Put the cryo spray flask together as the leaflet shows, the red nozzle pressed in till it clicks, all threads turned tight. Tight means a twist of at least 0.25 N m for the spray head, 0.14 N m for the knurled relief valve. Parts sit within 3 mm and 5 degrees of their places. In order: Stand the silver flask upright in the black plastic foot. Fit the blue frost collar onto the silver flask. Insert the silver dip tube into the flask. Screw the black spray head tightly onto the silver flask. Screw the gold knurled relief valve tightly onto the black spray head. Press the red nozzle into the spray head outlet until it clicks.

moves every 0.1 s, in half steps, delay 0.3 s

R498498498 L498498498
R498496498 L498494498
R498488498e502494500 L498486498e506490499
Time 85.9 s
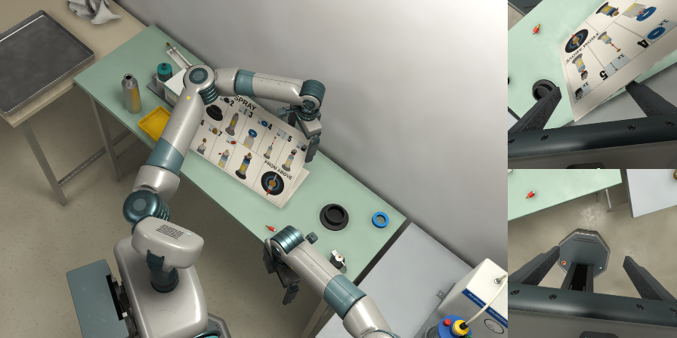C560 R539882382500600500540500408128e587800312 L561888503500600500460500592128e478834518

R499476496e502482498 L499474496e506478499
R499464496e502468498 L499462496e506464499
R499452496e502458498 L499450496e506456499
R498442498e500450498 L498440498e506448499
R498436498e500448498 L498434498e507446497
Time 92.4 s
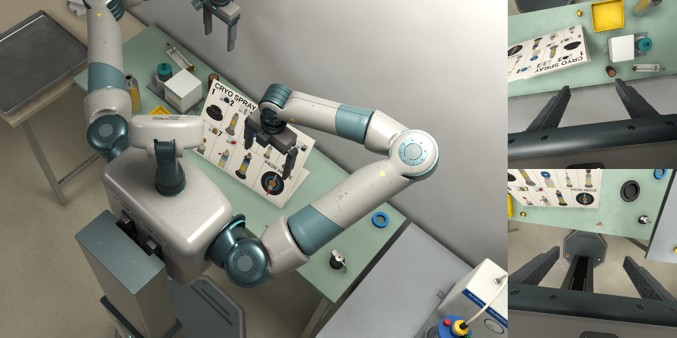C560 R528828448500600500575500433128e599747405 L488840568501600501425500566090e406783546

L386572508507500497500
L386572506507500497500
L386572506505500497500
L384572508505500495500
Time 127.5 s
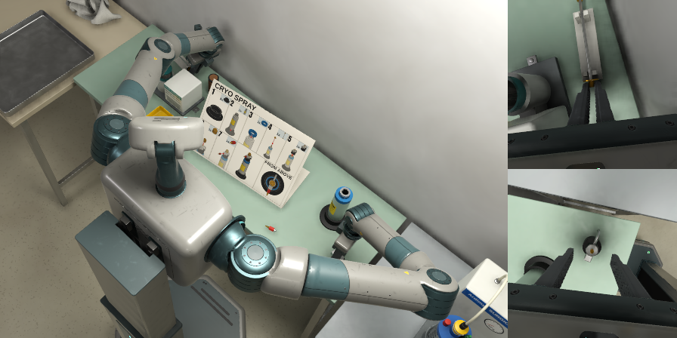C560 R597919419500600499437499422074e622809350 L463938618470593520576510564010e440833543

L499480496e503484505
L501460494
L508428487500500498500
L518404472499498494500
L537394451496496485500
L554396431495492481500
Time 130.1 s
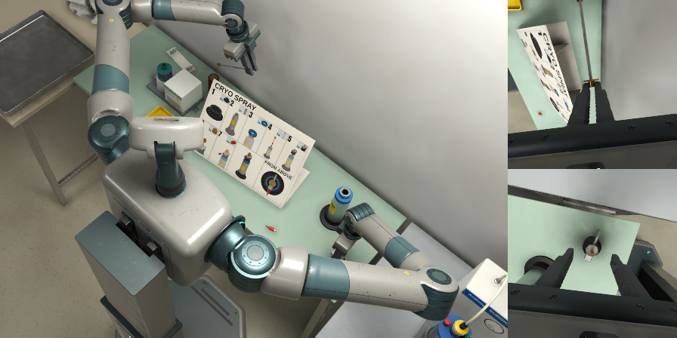C560 R597919419500600499437499422074e622809350 L520856553530595501555482581010e414791548

L573404411487494478500
L571402411487494478500
L571402411487494478500
L573402413487492476500
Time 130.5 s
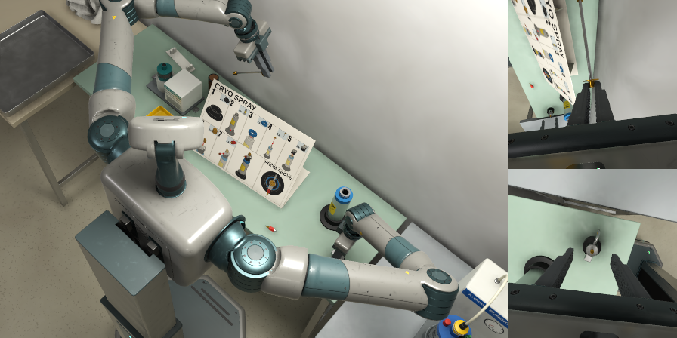C560 R597919419500600499437499422074e622809350 L533841539543590497548480585010e419786548

L573404413487492476500e549466493
L571404413487492478500
L573404411487494476500
L574412407485494476500
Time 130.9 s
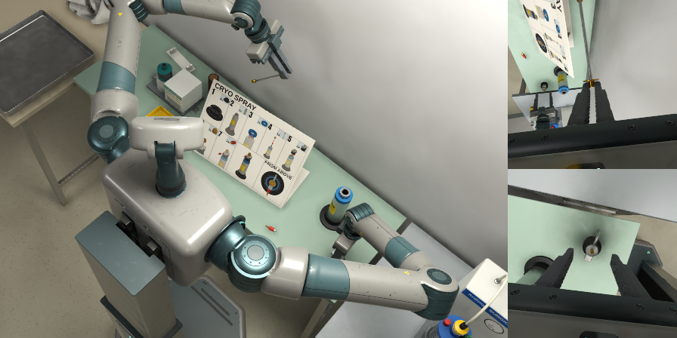C560 R597919419500600499437499422074e622809350 L547823523555583492541481589010e428780547

L581430402484494473500e562482491
L584454395482494473500
L586490393482494471500
L583522397482494473500
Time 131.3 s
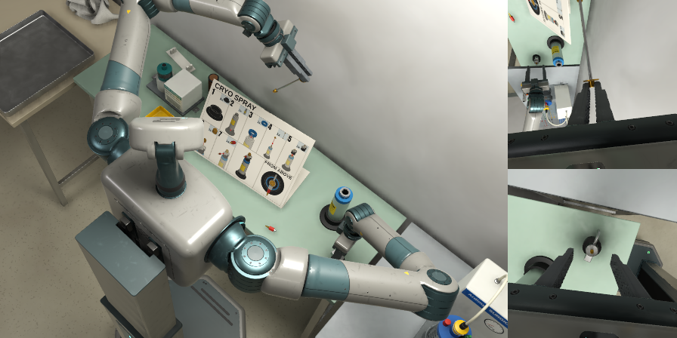C560 R597919419500600499437499422074e622809350 L559810510565575489536482592010e435775546

L579552402482494473500
R498498500 L572570409483494475500
L567582415483496475500
L564586416483496477500
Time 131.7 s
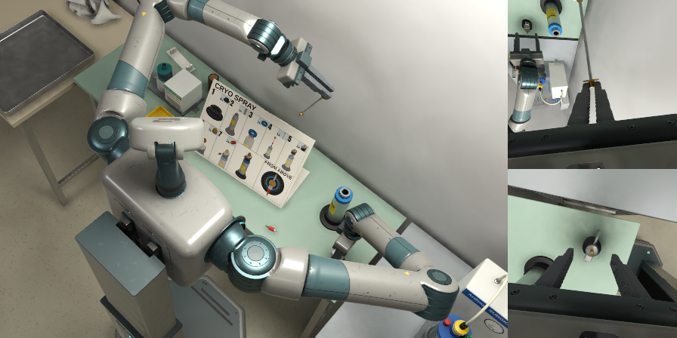C560 R597919419500600500437499422074e622809350 L575810491577562485529487595010e450779544

L562588418483496477500
L562588418483496477500
L562586420485496478500e566654461
L559582426485496478500e557650452
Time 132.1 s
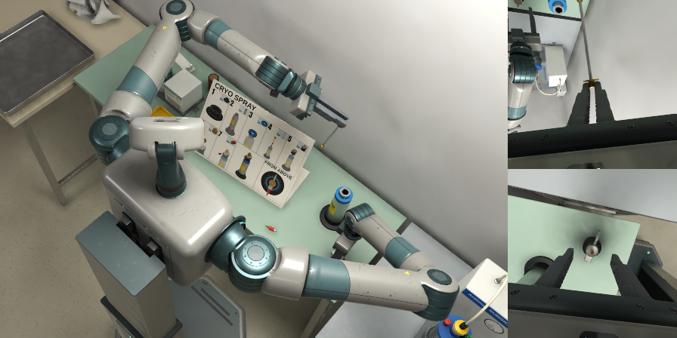C560 R597919419500600499437499422074e622809350 L587824477585550481525493597010e464798542

L547566440488498482500e543626454
L531548456492498487500
L516526476
L504510488
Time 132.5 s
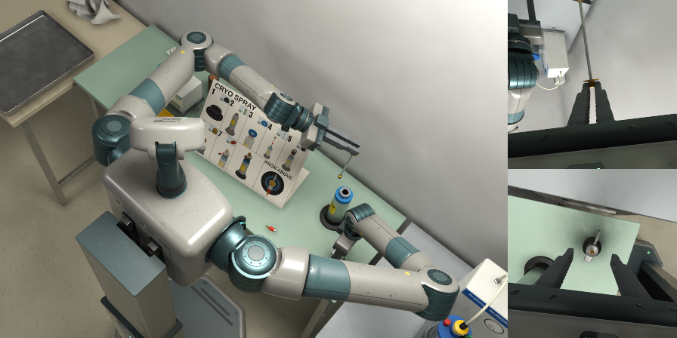C560 R597919419500600500437499422074e622809350 L597837465590539479523498597010e473817537

hold
hold
hold
hold
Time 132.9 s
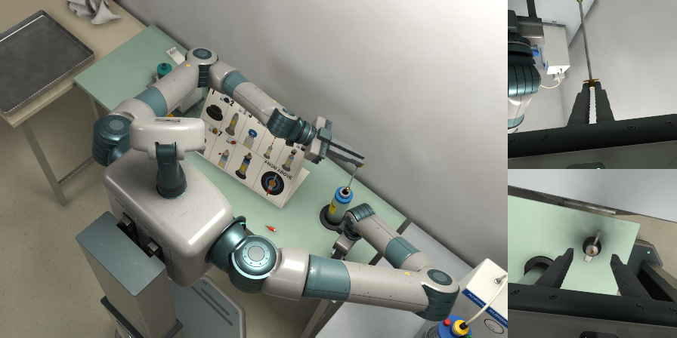C560 R597919419500600500437499422074e622809350 L600842461592534479522500597010e476830532

hold
L494498501
hold
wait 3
L496502499
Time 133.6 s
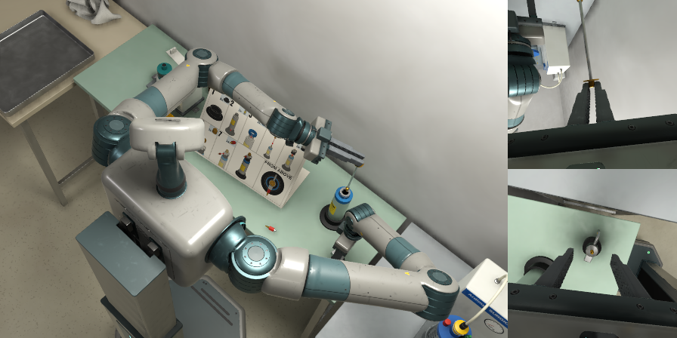C560 R597919419500600500437499422074e622809350 L600842461592534479522500597010e476830532

L494508501
L494512501
L492514501500500498500
L494516499
L494524499
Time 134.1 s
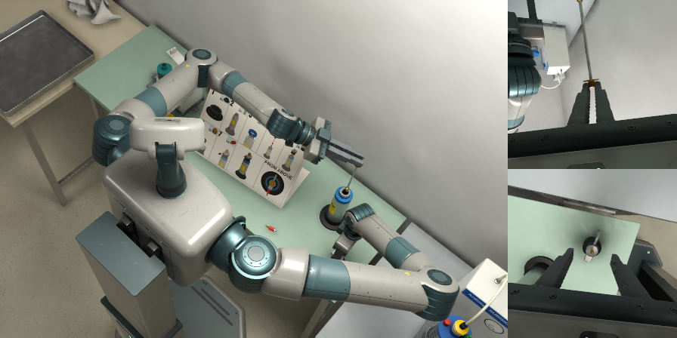C560 R597919419500600500437499422074e622809350 L600843461592534479522500597010e475831532

L496540499
L496558499
L496576499
L496588499e482558481
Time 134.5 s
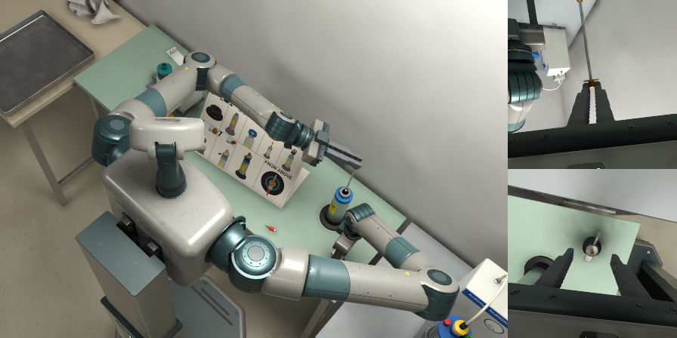C560 R597919419500600500437499422074e622809350 L599847461592534479522499597010e475834531

L496594499
L498596500
L498598500
L496598499
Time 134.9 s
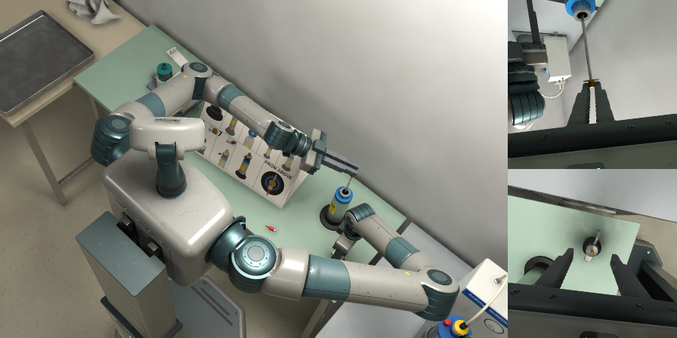C560 R597919419500600500437499422074e622809350 L599860461592534479522499597010e472843529

L496596499
L496588501
L496570499
L496548499
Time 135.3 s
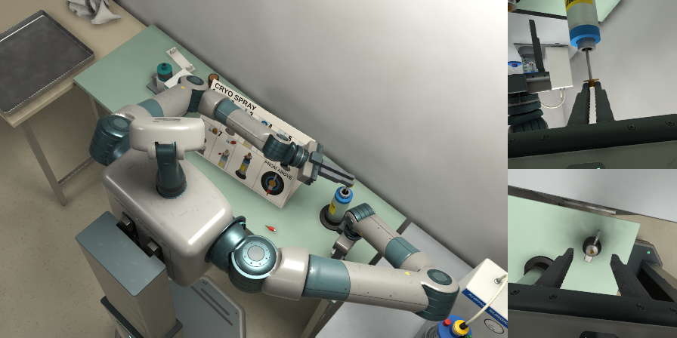C560 R597919419500600500437499422074e622809350 L599878461592534479523499597010e467857523

L496528499
hold
hold
hold
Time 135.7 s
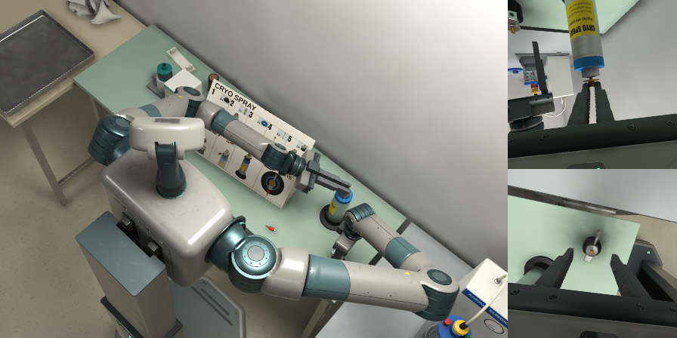C560 R597919419500600500437499422074e622809350 L599888461592534479523499597010e465863520

hold
hold
L496500499500500500520
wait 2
L498496500
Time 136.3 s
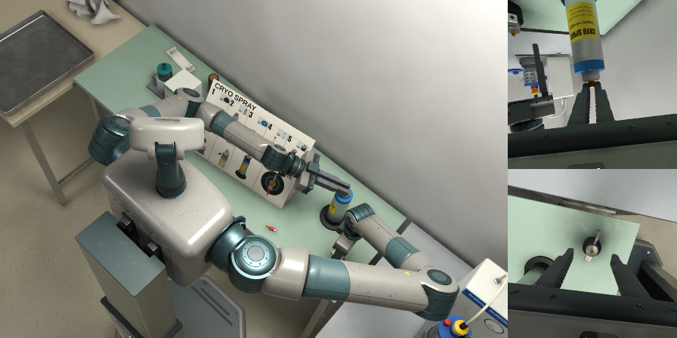C560 R597919419500600500437499422074e622809350 L599889461592534479522499597016e465864519

L498488500
L498474500e512476514
L496448501504502499500e517458525
L492420501512504498500
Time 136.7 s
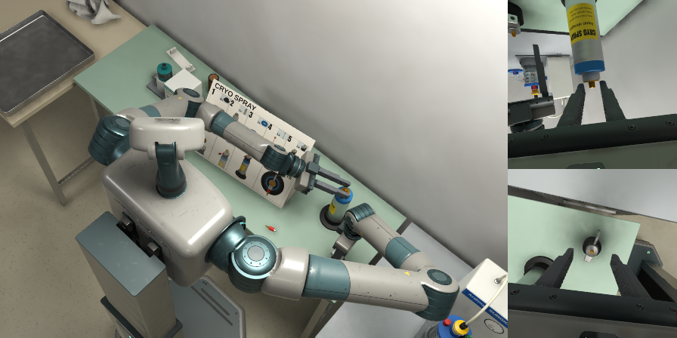C560 R597919419500600500437499422074e622809350 L599889461592534479522499597030e464864519

L482418501531510494500
L471442502554518488500
L463472503573524484500
L461490503581528481500
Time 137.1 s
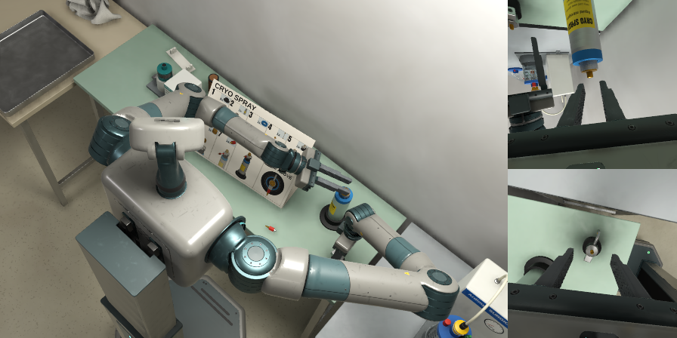C560 R597919419500600500437499422074e622809350 L599882462592534479523497597030e466858523

L461498505585528482540e503430533
L463504503585530482540
L469510502587530484540
L473518502587530484522
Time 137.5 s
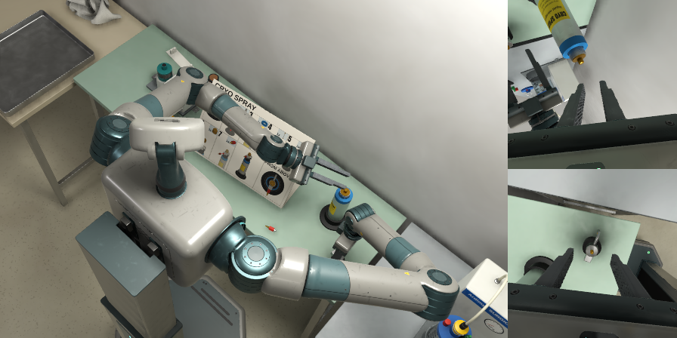C560 R597919419500600500437499422074e622809350 L594875462592534481534455583030e467845531

L480522501587528484500
L482528501585530484500e527448506
L486532500585530484500
L490534501587530484500
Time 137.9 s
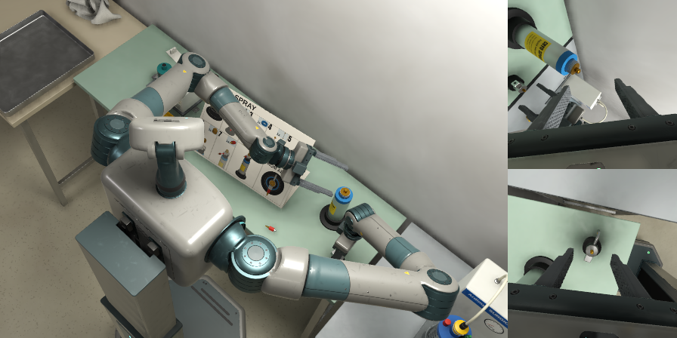C560 R597919419500600500437499422074e622809350 L589878463592534482539419544089e469835534

L492536501587528484500
L492536503587528486500e548454487
L492538501587528486500e553452483
L492536503587528486500e551456481
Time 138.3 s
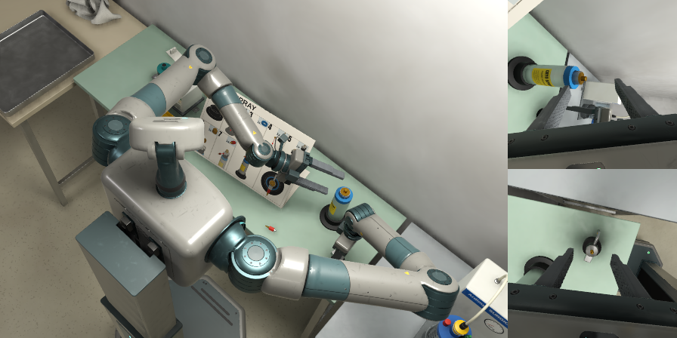C560 R597919419500600499437499422074e622809350 L587882463592534483534406499089e473829534

L492538501587528486500e535484483
L492536501587528486500e514514488
L490538501587528488500e499534492
L490538501587530488500e493538495
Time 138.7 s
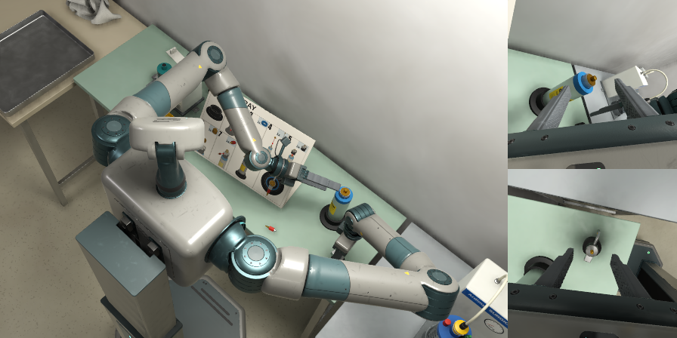C560 R597919419500600500437499422074e622809350 L586889463593534485522417448089e481822532

L492536501585528488500e493536495
L492534501582528490500e495532493
L494528501570522490500e499526492
L494522499551518493500e499520494
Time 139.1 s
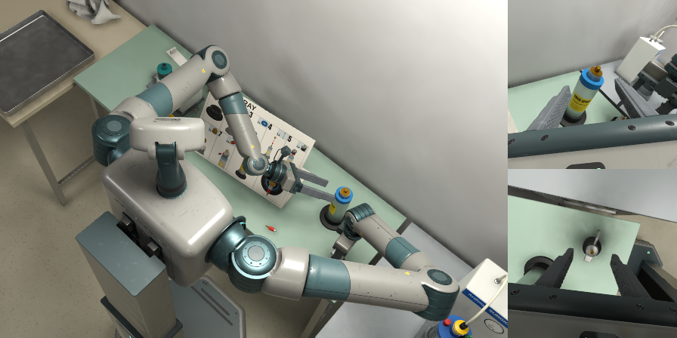C560 R597919419500600500437499422074e622809350 L585896463593534487503458409089e482827530

L494512499533510495500e496516497
L496506499516506498500e496510499
hold
hold
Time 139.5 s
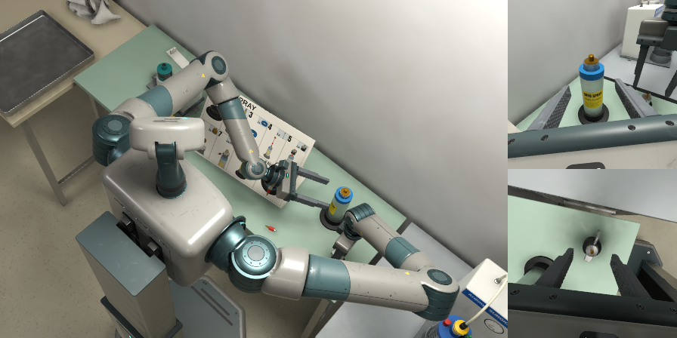C560 R597919419500600500437499422074e622809350 L585901463593534488489495401089e482830529

hold
hold
R498510500 L506500499
R498526500 L518506499
R498552498 L539514495
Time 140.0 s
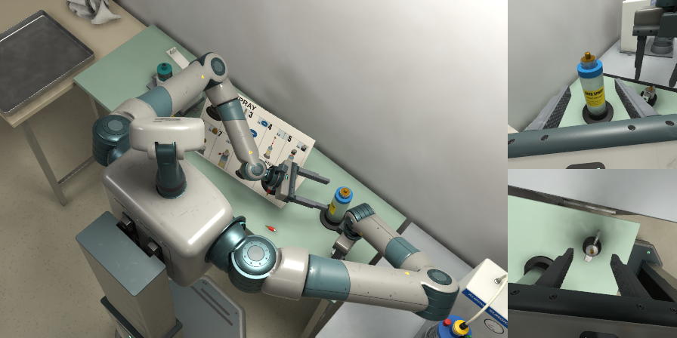C560 R597919419500600500437499422074e622809350 L585902463593534488487500401089e481831529

R500574498502498498500 L557522494
R500584498 L568524491
R498582498e496542530 L566524491
R496564499e496534528 L552518491
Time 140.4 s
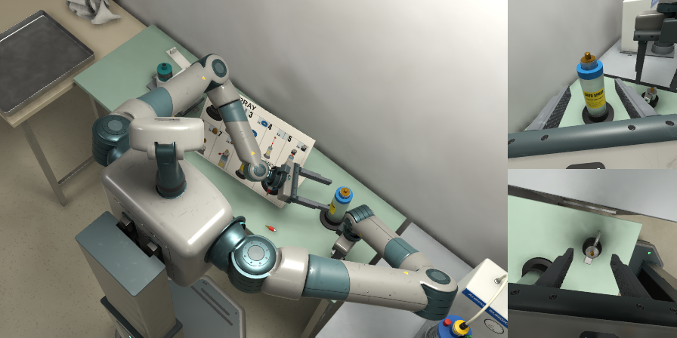C560 R597923419500600499437499422074e622811351 L588903463593534488487500401089e483832527

R496544499500500500500 L537512495
R496524499 L521504497
hold
hold
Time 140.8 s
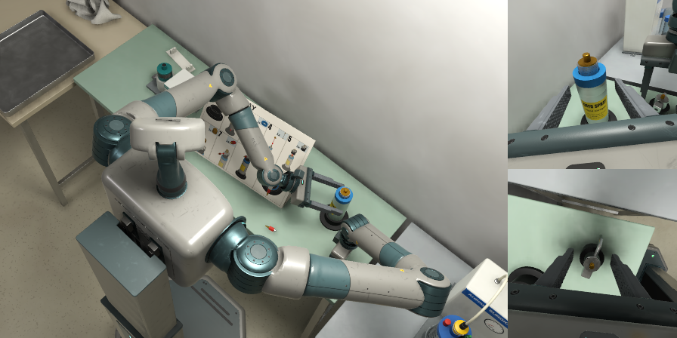C560 R597937419500600500438500421074e622818355 L599908462593534488487500401089e489835521

hold
R498498500500500500460 L498498500500500500460
R498498500500500500460 L498498500500500500460
R498496500500500500464 L498498500500500500460
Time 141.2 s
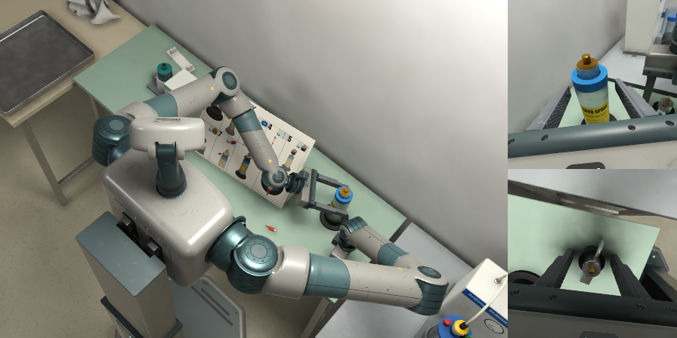C560 R597940419500600500438500422074e621820356 L602908461593534488487500401089e491836520

L496498499500500500486
hold
hold
hold
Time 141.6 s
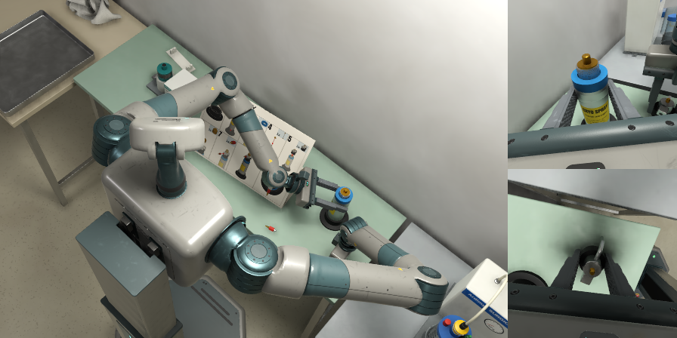C560 R597940419500600500438500422046e621820356 L602908461593534488488500401057e491836520

hold
hold
hold
R496496501
R495496503
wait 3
R496482499
R496464499
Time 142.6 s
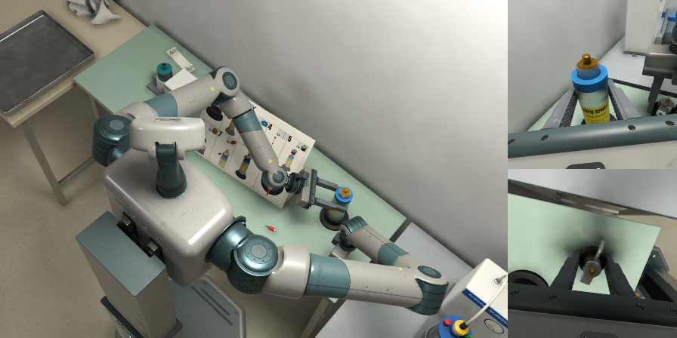C560 R597940419500600500438500422046e621820357 L602908461593534488488500401057e491836520

R497434506500496498500
R498408514500492500500
R498390530500480500500e507440505
R497384546500470500500e509432521
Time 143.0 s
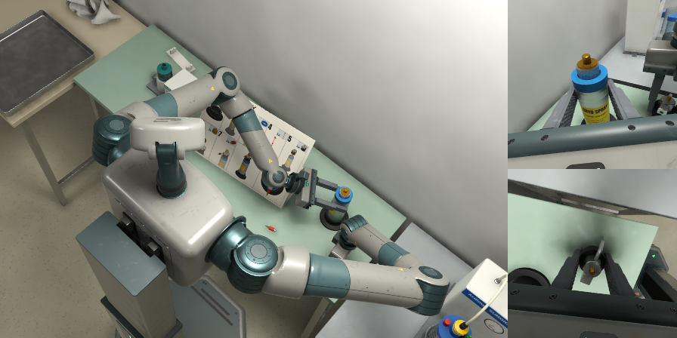C560 R597937419500600500438500421046e622819356 L602908461593534488488500401057e491836520

R498382558498462500500
R497384564498460500500
R499384566498460500500
R497384566500458500500
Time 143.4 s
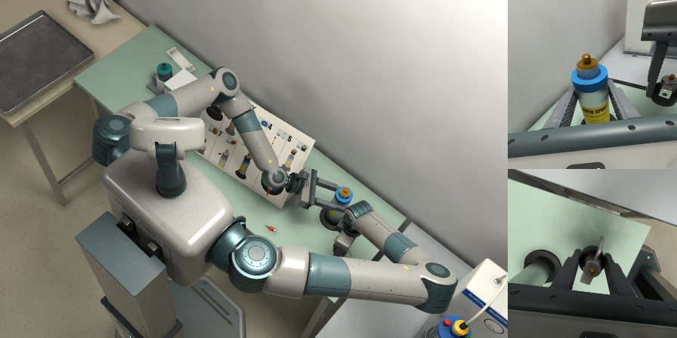C560 R597920425500600501448501415046e623810355 L602908461593534488488500401057e491836519

R499384566500458500500e497436546
R499384566500458500500e495436552
R498388572500456500500e494440554
R497400580500454500500e491444565
